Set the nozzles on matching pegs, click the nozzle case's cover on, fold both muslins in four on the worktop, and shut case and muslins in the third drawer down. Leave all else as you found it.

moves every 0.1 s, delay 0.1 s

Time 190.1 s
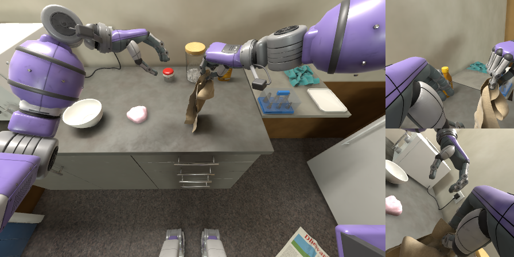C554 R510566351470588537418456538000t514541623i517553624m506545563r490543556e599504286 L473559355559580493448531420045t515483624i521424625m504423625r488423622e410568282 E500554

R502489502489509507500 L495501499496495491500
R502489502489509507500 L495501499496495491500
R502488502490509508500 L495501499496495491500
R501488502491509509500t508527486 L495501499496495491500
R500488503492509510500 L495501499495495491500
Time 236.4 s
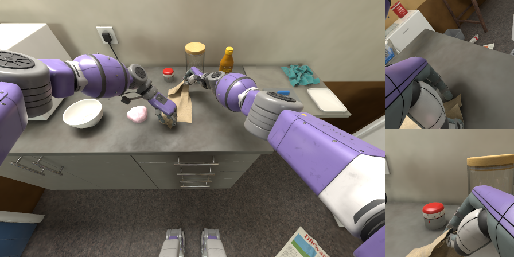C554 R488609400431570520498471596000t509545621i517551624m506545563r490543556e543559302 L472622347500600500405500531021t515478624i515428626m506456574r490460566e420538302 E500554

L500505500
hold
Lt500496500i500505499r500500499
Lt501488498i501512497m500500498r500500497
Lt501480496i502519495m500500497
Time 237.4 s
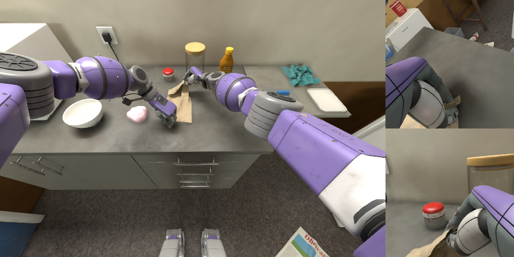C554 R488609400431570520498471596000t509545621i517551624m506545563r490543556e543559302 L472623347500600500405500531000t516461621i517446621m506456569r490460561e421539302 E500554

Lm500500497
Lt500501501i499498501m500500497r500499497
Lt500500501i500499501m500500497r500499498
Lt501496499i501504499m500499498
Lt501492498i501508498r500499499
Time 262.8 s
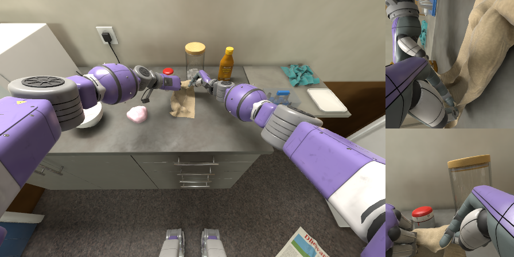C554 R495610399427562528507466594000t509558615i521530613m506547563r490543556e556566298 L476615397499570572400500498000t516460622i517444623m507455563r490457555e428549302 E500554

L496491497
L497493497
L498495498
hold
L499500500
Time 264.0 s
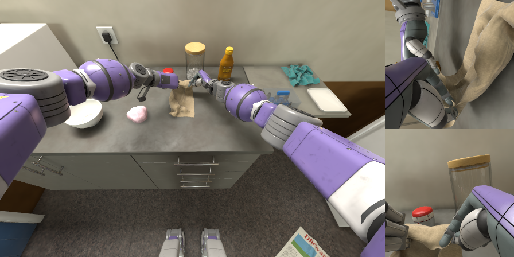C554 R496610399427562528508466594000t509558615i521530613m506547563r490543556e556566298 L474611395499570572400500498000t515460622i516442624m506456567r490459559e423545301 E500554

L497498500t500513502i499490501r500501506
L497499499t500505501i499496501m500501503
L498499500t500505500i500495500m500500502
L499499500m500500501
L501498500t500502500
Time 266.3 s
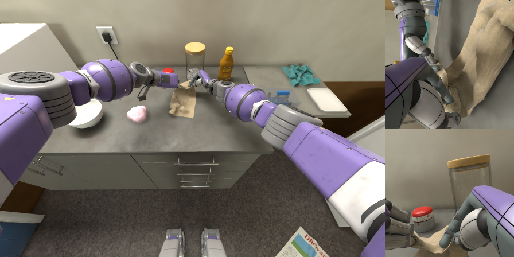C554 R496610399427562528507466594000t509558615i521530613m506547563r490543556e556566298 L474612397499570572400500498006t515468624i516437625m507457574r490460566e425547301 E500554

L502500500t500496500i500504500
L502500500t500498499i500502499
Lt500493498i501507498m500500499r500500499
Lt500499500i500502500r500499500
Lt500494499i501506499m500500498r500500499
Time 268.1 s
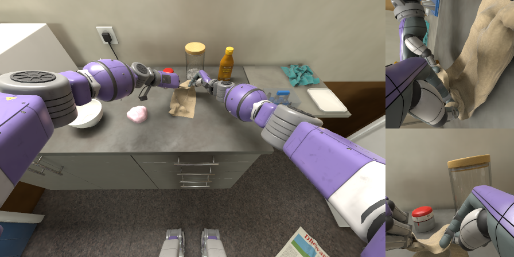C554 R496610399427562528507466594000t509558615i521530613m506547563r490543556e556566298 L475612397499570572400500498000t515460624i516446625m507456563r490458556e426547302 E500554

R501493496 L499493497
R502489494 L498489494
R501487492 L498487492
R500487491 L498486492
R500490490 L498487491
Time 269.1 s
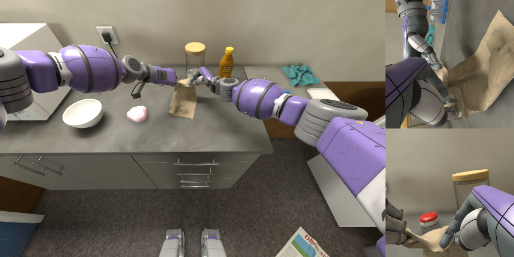C554 R496601389427562528508466594000t509558615i521530613m506547563r490543556e574559297 L473601387499570572400500498000t515460624i516446625m507455563r490457556e414532299 E500554

R501499484 L499498484
R502501485 L500500483
R501501485 L500501484
R501503485 L499502484
R501504485 L500503484
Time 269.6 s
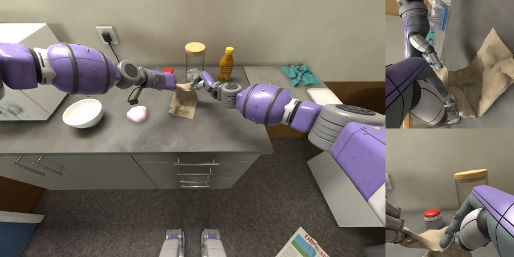C554 R497601381427562528508466594000t509558615i521530613m506547563r490543556e580560294 L473600379499570572400500498000t515460624i516446625m507455563r490457556e410527297 E500554

R501506486 L500506486
R501507486 L500508486
R501508486 L500509486
R500509487 L500509487
R500510487 L500510487
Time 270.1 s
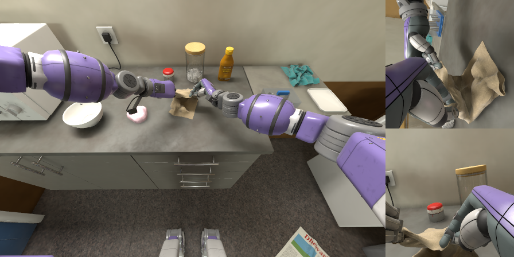C554 R497605373427562528508466594000t509558615i521530613m506547563r490543556e584565288 L473605371499570572400500498000t515460624i516446625m507455563r490457556e407525295 E500554

R501509488e504506492 L500511488
R501507490e503504494 L500509490e501499500
R500505493e502503496 L500506493e502497501
Le500499501
hold
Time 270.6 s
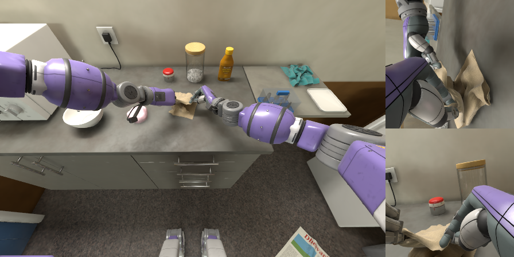C554 R497609368427562528508466594000t509558615i521530613m506547563r490543556e585567286 L473609366499570572400500498000t515460624i516446625m507455563r490457556e407526295 E500554

hold
L500499500
hold
R500501499
R500502497 L500502499
R500504495 L499505497
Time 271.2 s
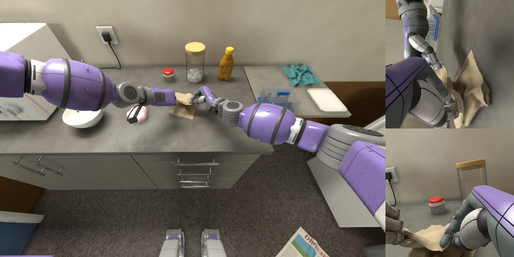C554 R497609368427562528508466594000t509558615i521530613m506547563r490543556e586567286 L473608366499570572400500498000t515460624i516446625m507455563r490457556e407526295 E500554

R500506493 L499507496
R500508491 L499507496
R500509490 L499508496
R500509490 L499508495
R500510491 L499508496
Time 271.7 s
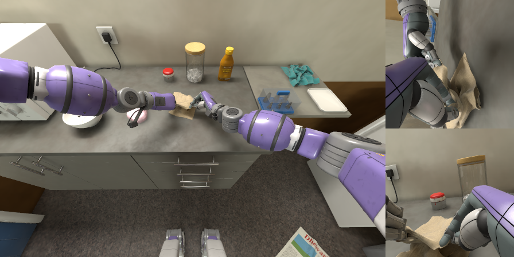C554 R497612364427562528508466594000t509558615i521530613m506547563r490543556e586571283 L473612364499570572400500498000t515460624i516446625m507455563r490457556e406528295 E500554

R500510491 L499509496
R500510492 L499509497
R500510493 L499508497
R500509495 L500508498
R500506496 L500506499
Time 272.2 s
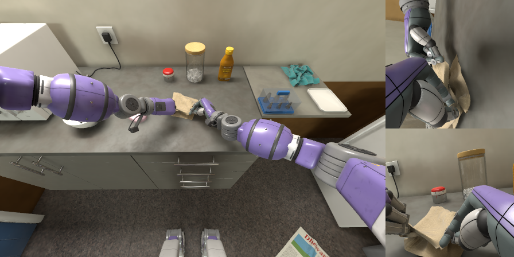C554 R497618359427562528508466594000t509558615i521530613m506547563r490543556e586575278 L472617362499570572400500498000t515460624i516446625m507455563r490457556e406532294 E500554

R500503498
hold
hold
hold
R501500498 L499501498
R502501497 L498501496
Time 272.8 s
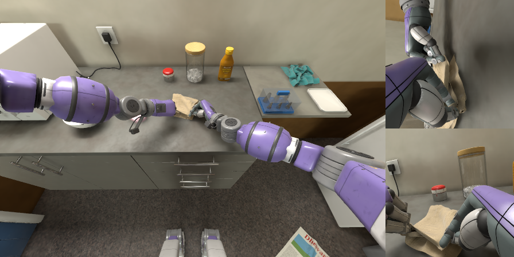C554 R497619359427562528508466594000t509558615i521530613m506547563r490543556e585577277 L472618361499570572400500498000t515460624i516446625m507455563r490457556e406533294 E500554

R502502496 L498502494
R502502495 L498502493
R502502496 L498502494
R502501497t507511494 L497501496
R502501499t505504499i499505503m500498502r500500502 Lt501492497i502508497m500500502r500500502
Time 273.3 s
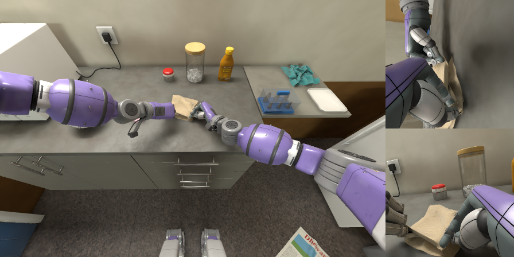C554 R497620357427562528508466594000t509558615i521530613m506547563r490543556e586578276 L472619358499570572400501499000t515460624i516446625m507455563r490457556e405533293 E500554

Rt502490505i496519509m500498503r500498506 L496500500t500499499i500501499m500501507r500501505
Rt505473509i494533512m500498507r500497507 L495500501t500509501i499492501m500501506r500501505
Rt505476508i494531512r500499506 L496500500t500506501i499496500m500501508r500503507
Rt508471506i495532507m500500506r500500505 L497501500t500511501i499490500r500501505
Rt509483502i497518502m500500502r500500503 L498500500t500503500i499497500r500501504
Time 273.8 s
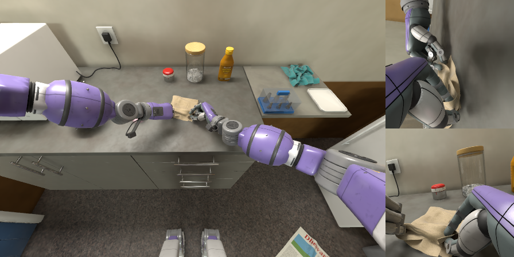C554 R498620357427562528508466594001t511536624i516559625m506545570r490540563e586578275 L470619358499570572400501498002t515466624i516440625m507457572r490460563e403533292 E500554

Rt504490500i500509499m500500502 L498500500t500507500i499493500m500500502
Rt501498499i501500499m500499501
Rt499501500
Rm500499501 Li500499500
Rt499501500m500499501
hold
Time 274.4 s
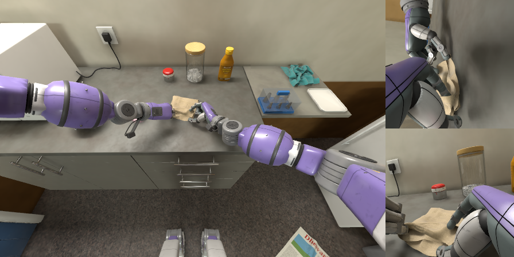C554 R498620356427562528507466594017t515524624i515570625m506544574r490540566e586578275 L469619358499570572400500498014t515474624i515433625m507457575r490460566e403534291 E500554

Rm500500501
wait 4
R505491497t500498500i500501500e509490502 L501499494t500501500i500499500
R510483494501500499500e517482503 L501497488t500502500i500498500
R513480495501499495500i500501500e519476506 L501495483500499500500e495492496
R512482495502497490500e518472510 L501495480499498499500t500502500i500498500e492494494
R510484496503496487500e515468513 L499491485497495497500e491494492
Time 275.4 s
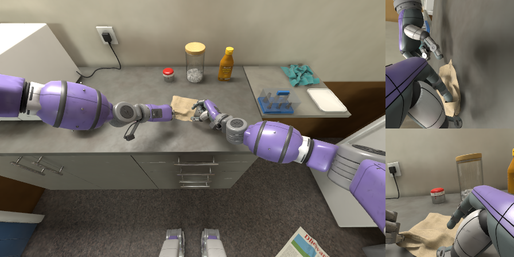C554 R501615355429564529506465593020t515523624i515571625m506544574r490540566e592572277 L470618354499570572400501498016t515475624i515432625m507457575r490460566e401531291 E500554

R509487496502496485500e511468514 L496489491494492495500e490495492
R509488497502496484500e509469513 L494488496493490493500e490496491
R508490497503496484500t500499500e507470513 L493488499493489493500t500501500i500499500e491496492
R508488498503496485500 L493486500493489492500
R508489497502496485500 L493488499492489492500
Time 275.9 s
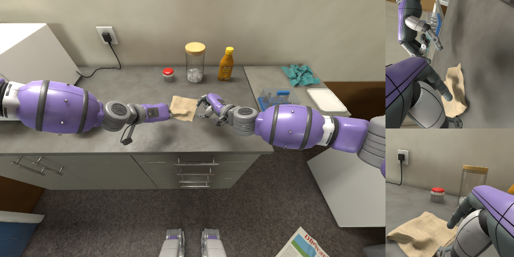C554 R507607353448581528488460591020t515522624i515571625m506544574r490540566e598552285 L467612349495577563403510480018t515476624i515430625m507457575r490460566e396528285 E500554

R508488497503496484500 L493487500492488492500
R508489497503496484500 L493487500492488493500t501501500i500499500e494493493
R507490497502496485500 L493488499493488493500e493494492
R507489497502496485500i499501500 L493488499493488492500t500501500e493494492
R508490496502496484500 L493488500492488492500e493495492
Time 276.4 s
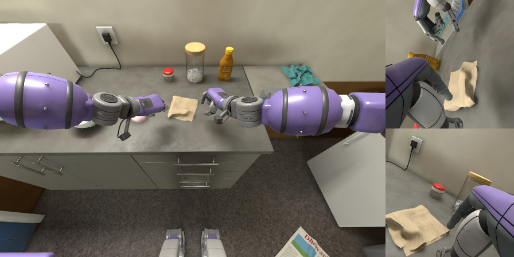C554 R512602352469590530472461588021t515522624i515571625m506544574r490540566e599542288 L463606348494586551410519459019t515477624i515429625m507457575r490460566e393525282 E500554

R508489496503496484500i500501500 L493487500492489492500t500501500i500499500e493496491
R508489497503496485500 L493487500493489492500e493496491
R507490497503496485500 L492487500493489493500e493497491
R505493497502496488500 L494491499494491494500e495498493
R503494498501497492500 L496494500496494496500e496499495
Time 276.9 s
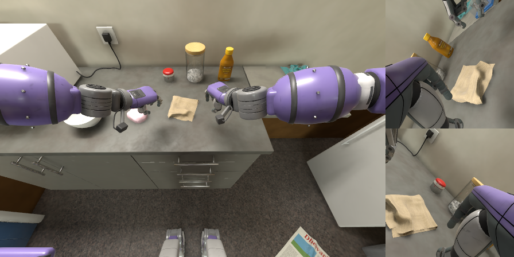C554 R517597350493594533455467583021t515522624i515572625m506544574r490540566e598530291 L460600347498593538425524439021t515478624i515428625m507457575r490460566e389522278 E500554

R502497500500499496500 L498496501498497498500
R501500500
hold
hold
R503497502499501500500t500499500 L498496500499497500500t500501500
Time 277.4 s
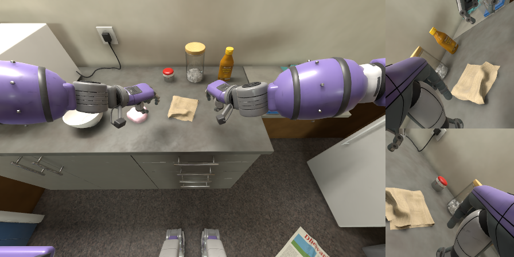C554 R519595349499594534450470581021t515522624i515572625m506544574r490540566e597527292 L459598347500594534429524433021t515478624i515428625m507457575r490460566e388522276 E500554

R507493504497501500500i499501500 L496492501497494499500t500502500i500499500
R510489507495501500500 L495487502495492498500e498494496
R512488508494502500500t500498500i500502500 L494484503494491497500i500498500e497495495
R512486509493502501500 L492483503493490497500e497494495
R513487509493502501500 L492483503493490497500t500501500e497495496
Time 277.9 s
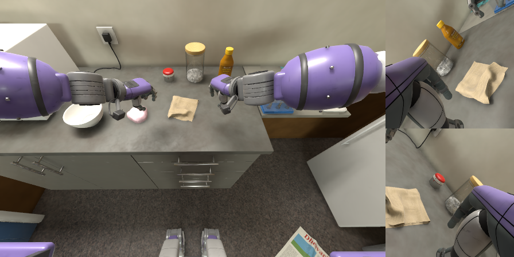C554 R523591352500596527453476585023t515520624i515573625m506544574r490540566e599520290 L456592348499596527439521423023t515480624i515426625m507457575r490460566e387519275 E500554

R511488508495502500500 L495485502495492497500
R507493504496502500500 L497491501497494498500
R503495503 L498494501
R501499501
hold
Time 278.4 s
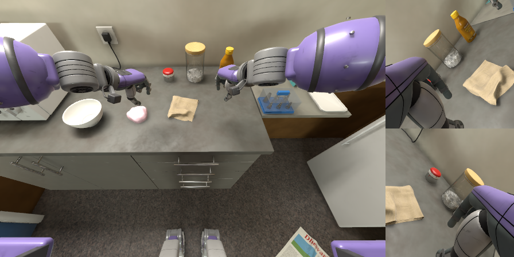C554 R527586354500598520455482588025t515519624i515574625m506544574r490540566e599515289 L454586348500598520449517416024t515481624i515426625m507457575r490460566e386517273 E500554

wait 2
B501499500
B502496499
B503493498
B505490497
B507487496
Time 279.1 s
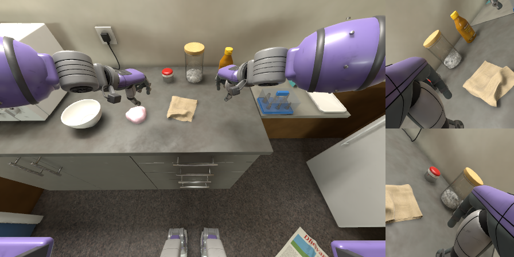C554 R527586354500598520455482588025t515519624i515574625m506544574r490540566e600515289 L454586348500598520449517416024t515481624i515426625m507457575r490460566e387517274 E500554

B508484495
B509481495
B510479494
B512477493
B513474493
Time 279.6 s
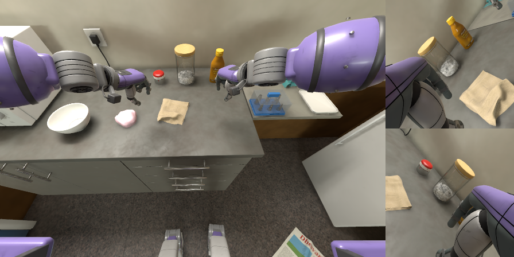C554 R527586354500598520455482588025t515519624i515574625m506544574r490540566e600515289 L454586348500598520449517416024t515481624i515426625m507457575r490460566e387517273 E500554

B514472493
B515471492
L500500500 B516469491
B516467490
B517465490
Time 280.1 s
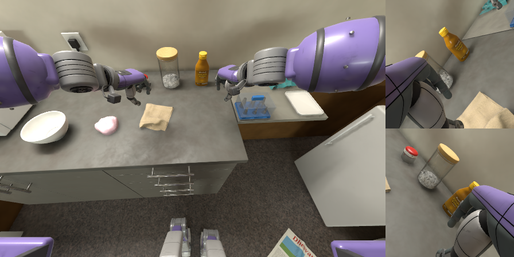C554 R527586354500598520455482588025t515519624i515574625m506544574r490540566e602515289 L454586348500598520449517416024t515481624i515426625m507457575r490460566e389517275 E500554

B518463489
B518462489
R500500500 B519461489
B520460489
L501500500 B520461489
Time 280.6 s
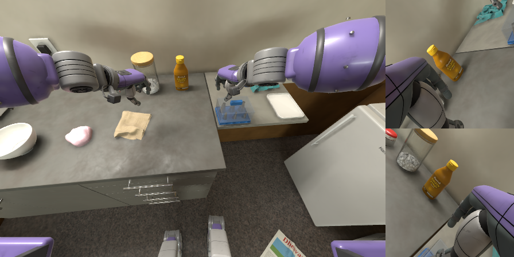C554 R527586354500598520455482588025t515519624i515574625m506544574r490540566e602515289 L454586348500598520449517416024t515481624i515426625m507457575r490460566e389517275 E500554

B520460489
B520460489
B520459488
B519461489
B519462489
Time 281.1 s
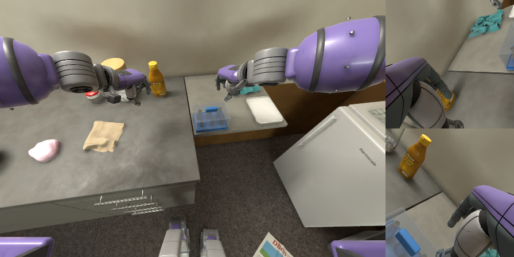C554 R527586354500598520455482588025t515519624i515574625m506544574r490540566e601515289 L454586348500598520449517416024t515481624i515426625m507457575r490460566e388517274 E500554

B519462489
B518463489
B518464490
B518465490
B517466491
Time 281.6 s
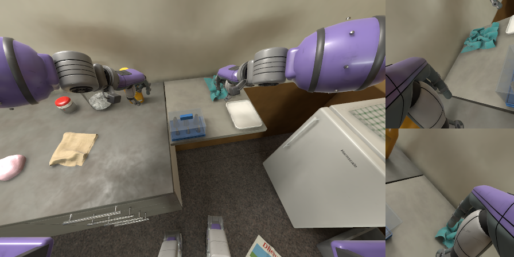C554 R527586354500598520455482588025t515519624i515574625m506544574r490540566e599515289 L454586348500598520449517416024t515481624i515426625m507457575r490460566e386517273 E500554

B515469491
B514470492
B513473492
B513474493
B512478493
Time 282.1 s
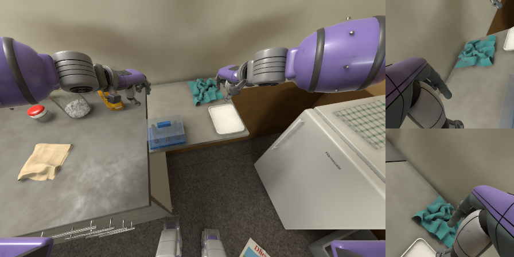C554 R527586354500598520455482588025t515519624i515574625m506544574r490540566e599515289 L454586348500598520449517416024t515481624i515426625m507457575r490460566e386517273 E500554

B511480494
B509482495
B507485496
B506488497
B505490497
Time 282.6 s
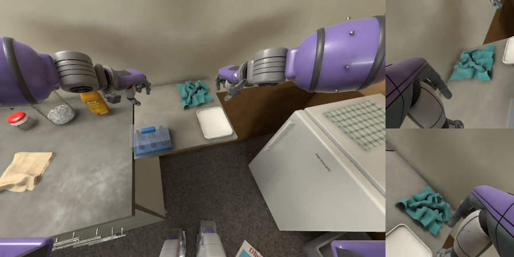C554 R527586354500598520455482588025t515519624i515574625m506544574r490540566e599515289 L454586348500598520449517416024t515481624i515426625m507457575r490460566e386517273 E500554

B503493498
hold
hold
hold
hold
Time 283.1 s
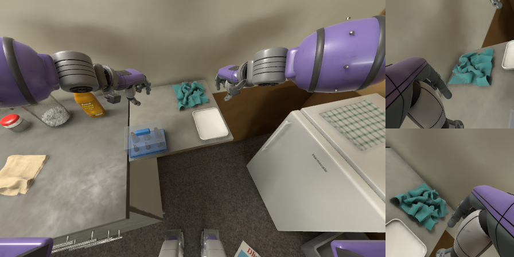C554 R527586354500598520455482588025t515519624i515574625m506544574r490540566e599515289 L454586348500598520449517416024t515481624i515426625m507457575r490460566e386517273 E500554

hold
hold
hold
hold
R499503502501497499500 L504502502501498500500
